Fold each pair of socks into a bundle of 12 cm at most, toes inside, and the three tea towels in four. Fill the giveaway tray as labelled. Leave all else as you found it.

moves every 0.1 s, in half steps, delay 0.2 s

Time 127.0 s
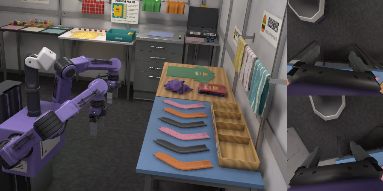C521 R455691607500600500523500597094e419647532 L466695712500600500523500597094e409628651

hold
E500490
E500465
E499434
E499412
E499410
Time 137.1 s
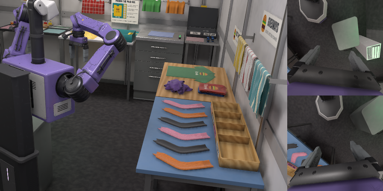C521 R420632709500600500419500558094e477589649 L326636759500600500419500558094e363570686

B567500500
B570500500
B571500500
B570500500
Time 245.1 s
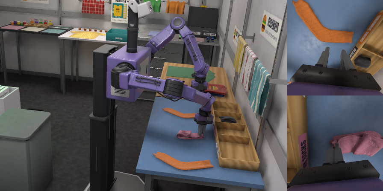C521 R597727675495600499403495476005e544638623 L598698736500600500599500511038e563589790

R500500500
R498496499501500498500
R493492498502502493500
R491484496503504489500
R487474498502504485500
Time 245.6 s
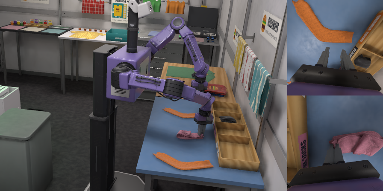C521 R597726675497600500403497476005e544637622 L599698736500600500599500511038e563589790

R484468496501506483500
R482468497503510480500
R482470495503512480500
R480472495505512480500
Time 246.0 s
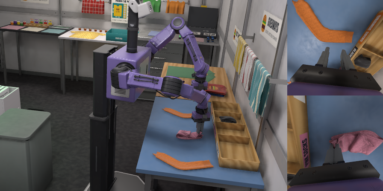C521 R595722675506600501403506478005e541633618 L598698736500600500599500511038e563589790

R477474494503512480500e471480465
R477474494503512480500e472482469
R478474496503514480500
R476476497503514480500
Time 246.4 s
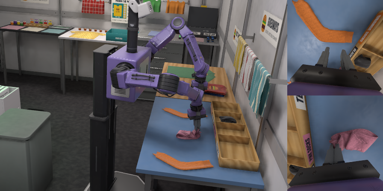C521 R591717673520598502403520487005e535627611 L598698736500600500599500511038e563589790

R476476495501516481500
R474476495501516481500
R474478495500516479500
R472482498500516479500
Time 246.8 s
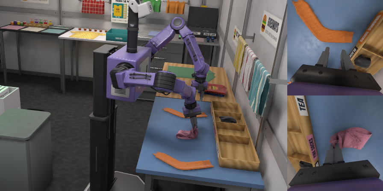C521 R587713673530595501405530495005e532624608 L598698736500600500599500511038e563589790

R468490499498516478500
R469494501498518478500
R468496503498518478500e502504501
R468498503498516478500
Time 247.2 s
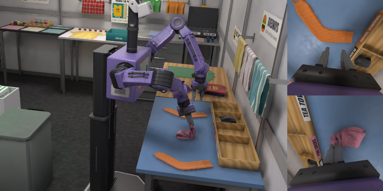C521 R581710672544590497410544506005e529620606 L598698736500600500599500511038e563589790

R468500503497514476500
R470502505497514476500
R470508505495512476500
R472514504496510478500
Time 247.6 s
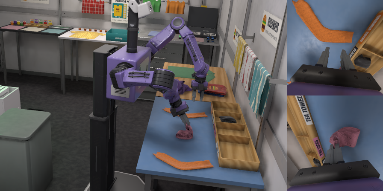C521 R575710673556582491419557513005e531622607 L598698736500600501599500511038e563589790

R474520505496508480500
R478524504496508480500
R480524504494508481500
R480526504495506483500
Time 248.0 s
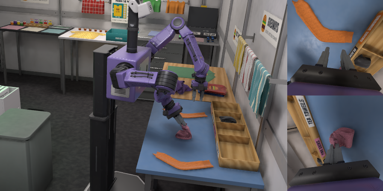C521 R571713674565574486427567516005e535626611 L598698736500600501599500511038e563589790

R481526506495504483500
R483528505497502484500e520550525
R485528504499502488500e515544516
R486526502498502492500e512536511
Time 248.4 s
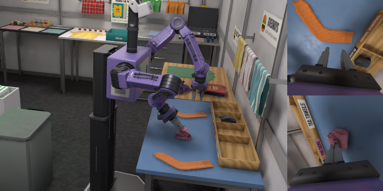C521 R568717674572567482434574516005e539631616 L598698736500600501599500511038e563589790

R488520501e507526510
R490514501
R496510499500500500500
R498504499
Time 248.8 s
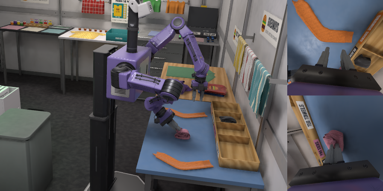C521 R565721675574564480438577516005e542637619 L598698736500600501599500511038e563589790

hold
hold
hold
R501498502500500500510
R501496504502500499515
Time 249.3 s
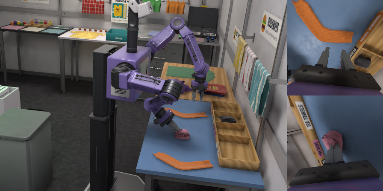C521 R565722675574564481438577516005e542638619 L598698736500600501599500511038e563589790

R501494504
R497492503
R492492502
R487490504
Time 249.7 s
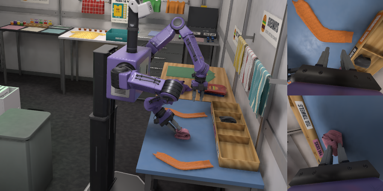C521 R565721675574564481438577516020e542638619 L598698736500600500599500511038e563589790

R480484504
R476480505499502502510
R480478504502506506500
R485478504503508510500
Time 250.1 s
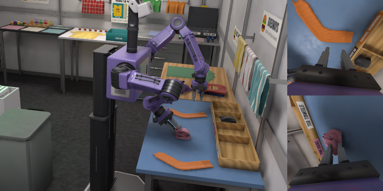C521 R562719676574564481438577516022e542638619 L598698736500600501599500511038e563589790

R488474501505514517500
R488472501507518523540
R490474501511524522540e490480486
R494476500513528517534e490488486
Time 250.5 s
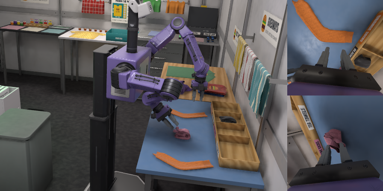C521 R559715676568570478433571522045e541634617 L598698736500600501599500511038e563589790

R499480498515530514500e490490486
R505482496514530513500e491490490
R507484496514530513500e491488490
R508484498514530513500e492488494
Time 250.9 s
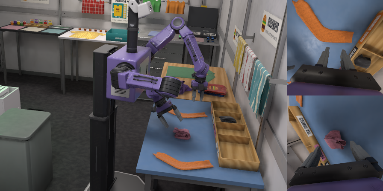C521 R558710676555579474431561539094e539632615 L598698736500600501599500511038e563589790

R510484497514532513500e491492492
R512486497514532513500
R511488495514530513500
R511490495514530513500
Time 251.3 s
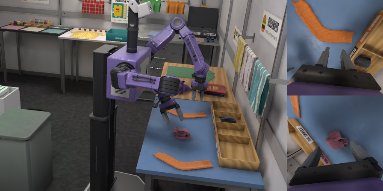C521 R560708676544585471436552557094e537630613 L598698736500600501599500511038e563590790

R512492497514530513500
R512494497514530513500
R510496497514530511500
R510498497513532509500e495508491
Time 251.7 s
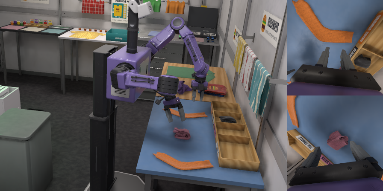C521 R562706675531591472444541572094e536629611 L598698736500600501599500511038e563590790

R508500500514532506500e495508491
R508502498515532502500e492508488
R510502497516532499500e487504483
R510502497516532497500e487506485
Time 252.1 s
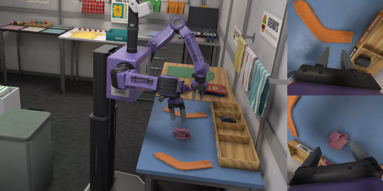C521 R564706674521594475458532585094e535630609 L598698736500600500599500511038e564589790

R510502497516532497500
R510500497516532499500
R510502497516532499500
R510502497516532499500
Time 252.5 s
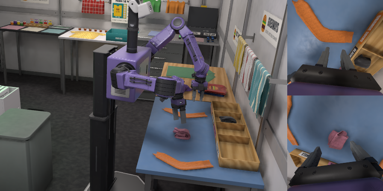C521 R565706674517597480476523594094e533630607 L598698736500600500599500511038e563589790

R508504498516532497500e484512482
R509504495516532497500
R509506495516532497500
R509504495516532497500
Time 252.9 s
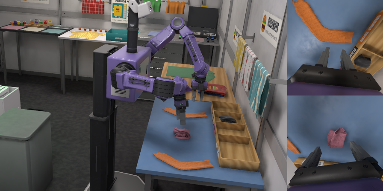C521 R567706673515598487496514599094e530632604 L598698736500600501599500511038e563590790

R507506496514530498500
R508506498512526499500
R506504498510520499500
R504504499508514500500
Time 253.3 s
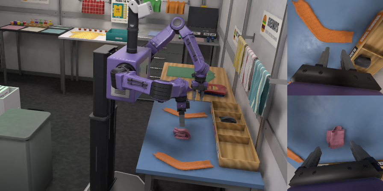C521 R569707673514599494515504599094e528633602 L598698736500600500599500511038e563590790

hold
hold
hold
R500506500499500498500e499510498
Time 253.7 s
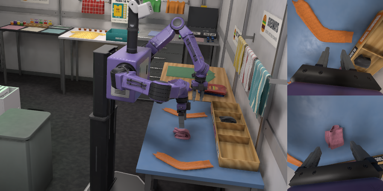C521 R569708672514599497523500597094e527633601 L598698736500600500599500511038e563590790

R499514498498500494500
R499524496497500488500
R499532496496500485500
R499534496495500483500
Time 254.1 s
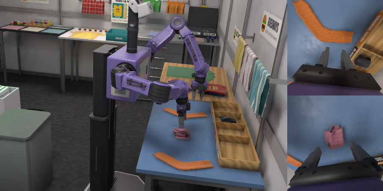C521 R569709672515599497524500597094e527635600 L598698736500600500599500511038e563589790

R499536498495500483500
R502536499497500484500e498526499
R502536499497500484500e501528502
R504536499496500485500e503528503
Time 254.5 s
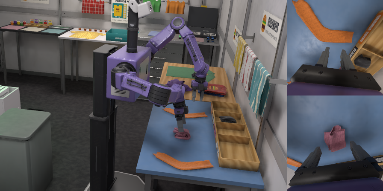C521 R569716672526596493524500597094e527639600 L598698736500600501599500511038e563589790

R502536499496500485500e503526503
R504534499496500487500
R502530499497500488500
R502524499498500492500
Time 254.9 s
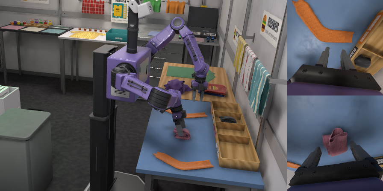C521 R570722672534594491524500597094e527643601 L598698736500600500599500511038e563589790

R502516499498500494500
hold
hold
hold
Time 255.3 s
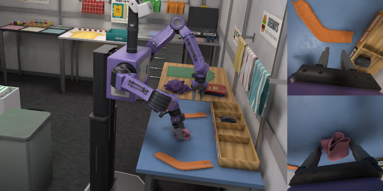C521 R570727671539592490524500597094e528646602 L598698736500600501599500511038e563589790

R500502500500500500485
hold
hold
R499500498
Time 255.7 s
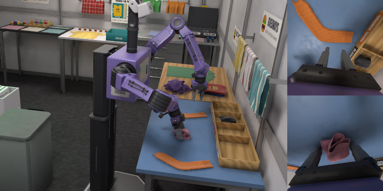C521 R570727672539591490524500597079e528646602 L598698736500600500599500511038e563589790

R499500498500500500490
R499500498500500500490
R500500500500500500493
hold
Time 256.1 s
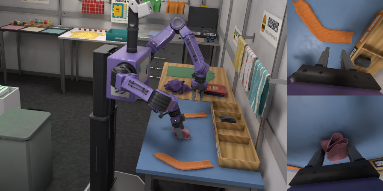C521 R570727671539591490524500597069e527646602 L598698736500600500599500511038e563589790

hold
hold
R500500500500500500490
R500500500500500500490
